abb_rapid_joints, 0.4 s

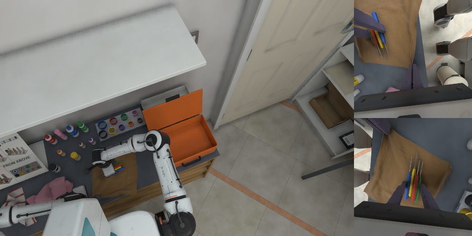R joints 93 8 -117 88 95 -64 -18, 434 -5 15, 0 0 -100, 99 10 0, 50. L joints 91 38 -117 133 63 -71 10, 322 135 28, 14 -1 -99, -99 2 -14, 2. Torso joints 352. Base. Camera 63 -234 1281, 38 -15 -91, -38 -93 -1
T_ROB_R: MoveAbsJ [93.5,7.6,-117.3,87.7,95.2,-63.5,-17.7], vmax, fine, tool0;
T_ROB_R: g_MoveTo 49.8;
T_ROB_L: MoveAbsJ [91.0,37.8,-117.5,132.7,63.2,-70.8,9.9], vmax, fine, tool0;
T_ROB_L: g_MoveTo 1.9;
Set_torso [352.3];
Set_base [0.0,0.0,0.0];

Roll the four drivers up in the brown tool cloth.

T_ROB_R: g_MoveTo 45.2;
T_ROB_L: g_MoveTo 2.9;
Set_base [-0.1,0.0,0.0];
